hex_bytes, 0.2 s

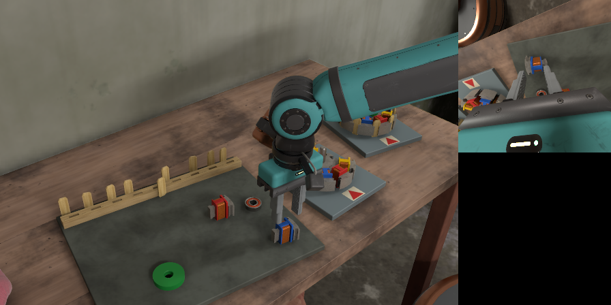R 110 629 709, 0 100 0, -84 0 -54, 37. Camera 710, 0 57 82, 100 0 0

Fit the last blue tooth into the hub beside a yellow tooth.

80F8058048017FE82DAA1
